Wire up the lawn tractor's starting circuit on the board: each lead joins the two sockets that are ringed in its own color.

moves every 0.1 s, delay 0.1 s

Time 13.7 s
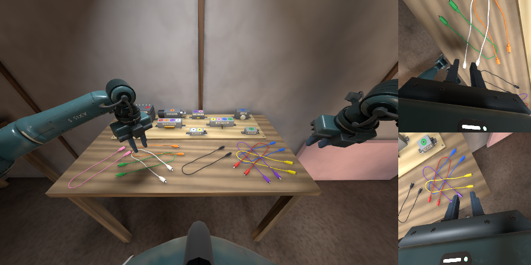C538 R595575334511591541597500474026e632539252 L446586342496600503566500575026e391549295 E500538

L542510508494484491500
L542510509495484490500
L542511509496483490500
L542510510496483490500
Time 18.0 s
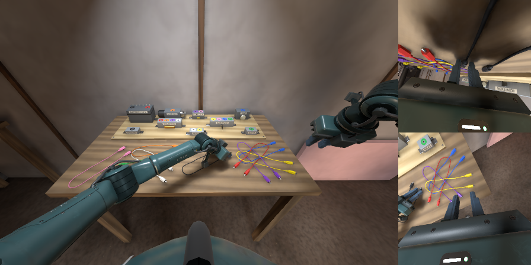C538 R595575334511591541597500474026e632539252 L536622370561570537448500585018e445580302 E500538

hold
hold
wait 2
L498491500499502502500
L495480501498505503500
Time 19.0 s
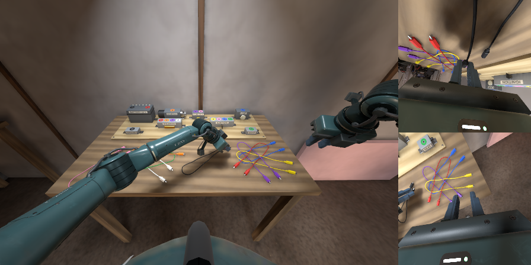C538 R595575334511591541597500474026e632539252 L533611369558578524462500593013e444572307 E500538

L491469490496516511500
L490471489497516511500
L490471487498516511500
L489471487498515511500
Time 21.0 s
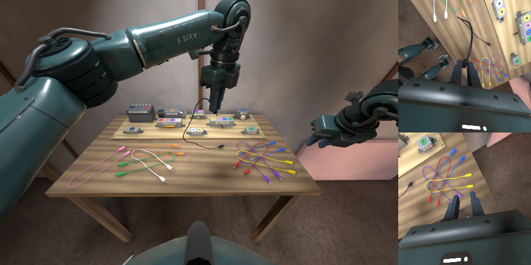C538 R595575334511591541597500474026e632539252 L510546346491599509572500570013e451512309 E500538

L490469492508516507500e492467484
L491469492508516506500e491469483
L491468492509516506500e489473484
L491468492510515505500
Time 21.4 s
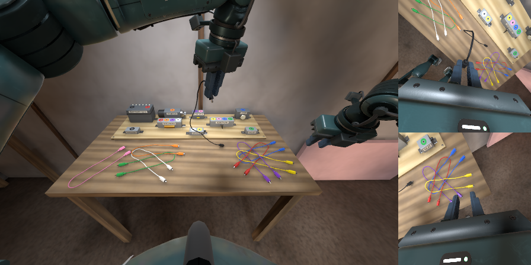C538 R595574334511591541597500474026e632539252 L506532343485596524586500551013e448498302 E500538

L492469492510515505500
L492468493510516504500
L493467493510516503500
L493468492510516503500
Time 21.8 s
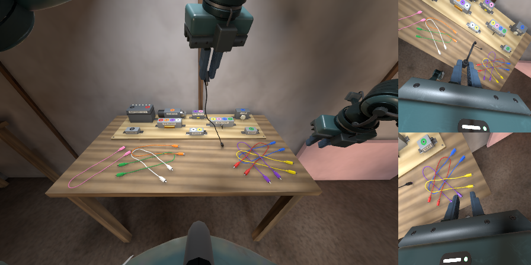C538 R595575334511591541597500474026e632539252 L503519339487590542596500529013e441490297 E500538

L493468492511516502500
L494469492510515501500
L495473493509513501500
L496479495507510501500
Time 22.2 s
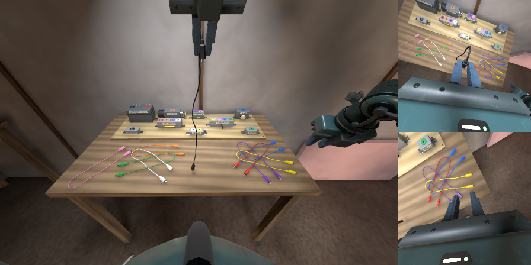C538 R595575334511591541597500474026e632539252 L500506336496582557600500507013e433485292 E500538

L498488497504506500500
hold
hold
hold
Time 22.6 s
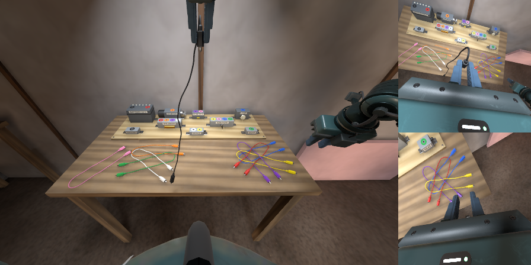C538 R595575334511591541597500474026e632539252 L499501335500579561600500499013e430484290 E500538

hold
hold
hold
B500501499
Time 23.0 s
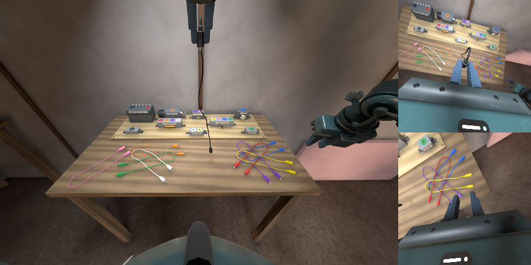C538 R595575334511591541597500474026e632539252 L499502335500579561600500499013e430484290 E500538

B501505498
B502509496
B503514493
B503517491
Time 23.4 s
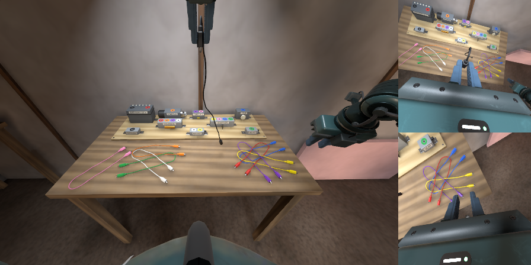C538 R595575334511591541597500474026e633539252 L499502335500579561600500500013e430484290 E500538

B504521490
B505525488
B506528486
B506530485
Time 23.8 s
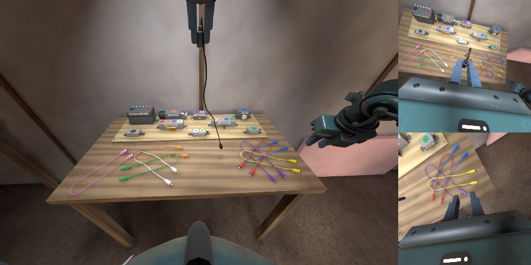C538 R595575334511591541597500474026e633539252 L499502335500579561600500500013e431484289 E500538

B507533484
B508535483
B508537482
B508538481
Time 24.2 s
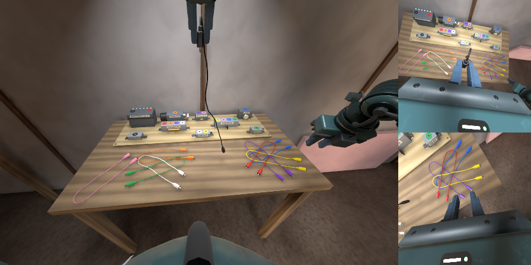C538 R595575334511591541597500474026e634539252 L499502335500579561600500500013e431484289 E500538

B508538481
B508538481
B508538481
B508538481
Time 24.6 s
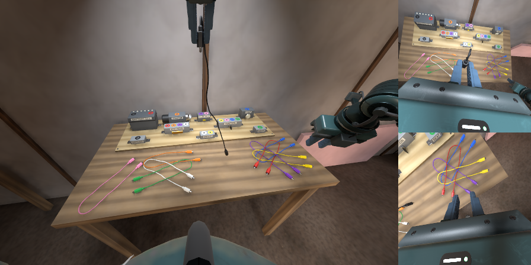C538 R595575334511591541597500474026e634539253 L499502335500579561600500500013e431484289 E500538

B508537482
B507536483
B507534484
B506531485
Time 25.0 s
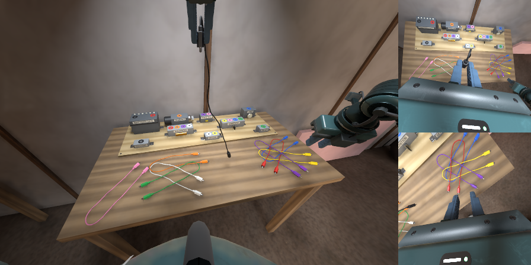C538 R595575334511591541597500474026e634539252 L499502335500579561600500500013e431484289 E500538

B506527486
B505524488
B505521490
B504518491
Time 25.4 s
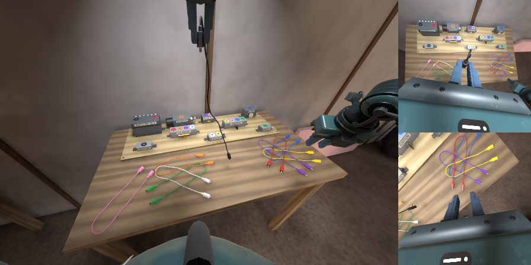C538 R595575334511591541597500474026e633539252 L499502335500579561600500499013e430484289 E500538

B503514493
B501510495
B501506497
hold
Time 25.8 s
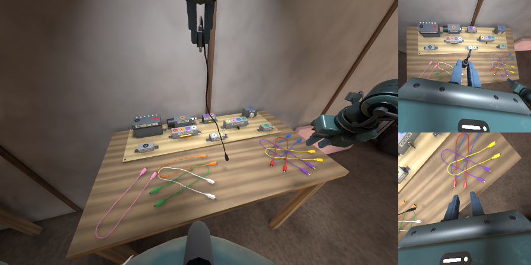C538 R595575334511591541597500474026e633539252 L499502335500579561600500499013e430484290 E500538

hold
hold
hold
hold
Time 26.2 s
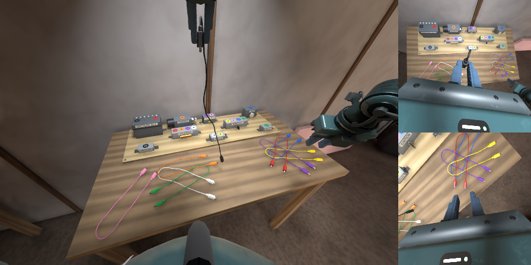C538 R595575334511591541597500474026e632539252 L499502335500579561600500499013e429484290 E500538

hold
hold
hold
hold
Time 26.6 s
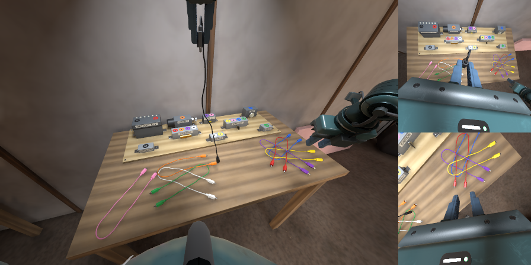C538 R595575334511591541597500474026e632539252 L499502335500579561600500499013e430484290 E500538

hold
hold
hold
hold
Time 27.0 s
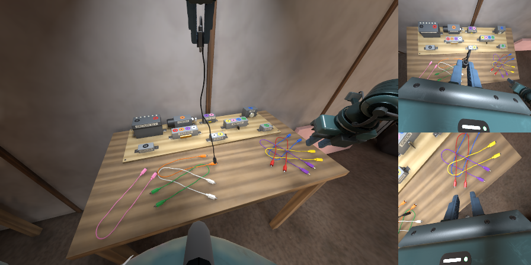C538 R595575334511591541597500474026e632539252 L499502335500579561600500499013e430484290 E500538

L489507497
L476514494
L464521492501500500500
L458527491
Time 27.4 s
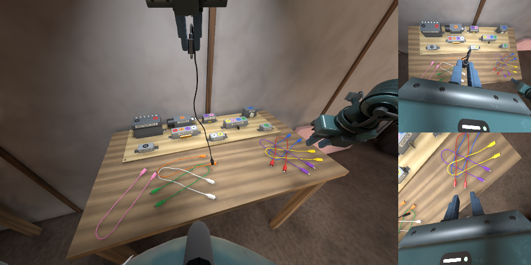C538 R595575334511591541597500474026e632539252 L492506333500579562600500499013e424485290 E500538

L459534492
L464539495500500500500
L473545500
L481549504501500500500e476523500
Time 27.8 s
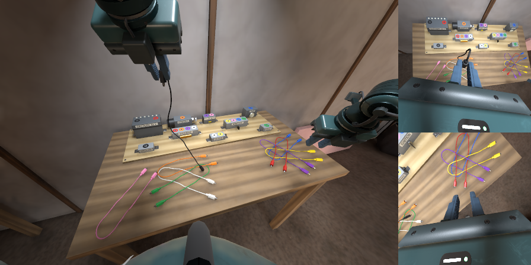C538 R595575334511591541597500474026e632539252 L476521331500578563600500499013e405494288 E500538

L486551509e482522502
L489550512501500500500
L486548518
L482543524501500500500
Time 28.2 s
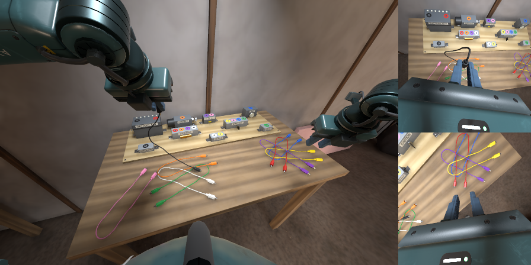C538 R595575334511591541597500474026e632539252 L471540334500577564600500499013e397504290 E500538

L477535532
L473527538501500500500
L471519542502500500500
L470513543
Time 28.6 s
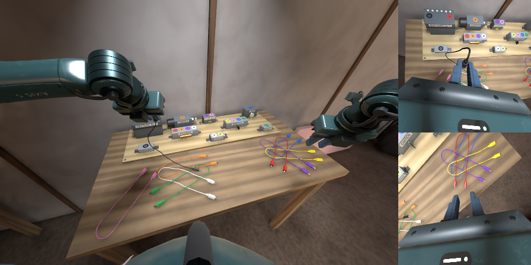C538 R595575334511591541597500474026e632539252 L460556350500577564600500500013e390515290 E500538

L469509544e492510496
L469508544502500500500e496507498
L468508544
L469508544
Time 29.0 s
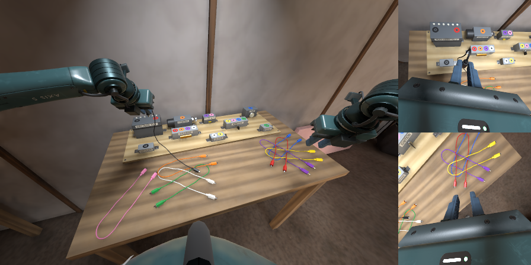C538 R595575334511591541597500474026e632539252 L447560368500575566600500499013e387521288 E500538

L469508545502499500500
L470508544
L470508544502500500500
L469508544
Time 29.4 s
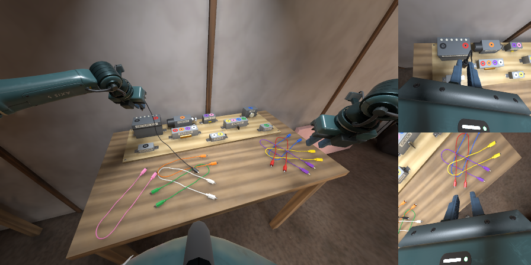C538 R595575334511591541597500474026e632539252 L434564387500574567600500500013e388525291 E500538

L470510544502500500500
L470513542
L473523534
L477533523502500500500
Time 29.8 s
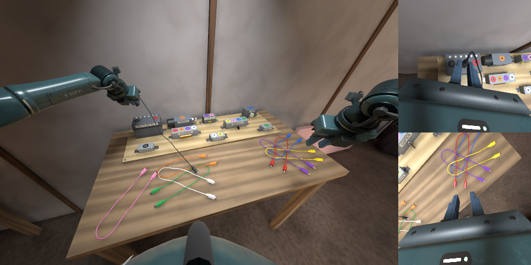C538 R595575334511591541597500474026e632539252 L421570405500573568600500500013e393530297 E500538

L483536512
L490532504
L495524500
L496517500
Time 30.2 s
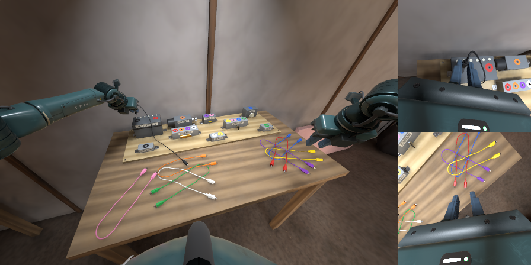C538 R595575334511591541597500474026e632539252 L414584410500572569600500499013e396537299 E500538

L498510500
L500505500
L500502500
hold
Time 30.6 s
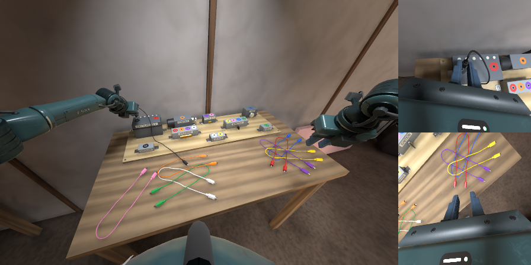C538 R595575334511591541597500474026e632539252 L413588410500572569600500500013e396540299 E500538

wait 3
L500501499
L500503498
L499504497501500501500
L499505498
